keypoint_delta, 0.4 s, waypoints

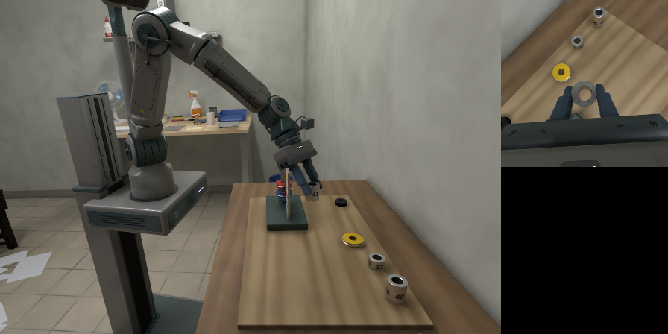R 144 298 671, 39 82 -42, -73 0 -68, 35. Camera 1328, -2 33 94, 100 5 0

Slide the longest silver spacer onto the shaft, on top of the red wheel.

R475439642492500493507500507
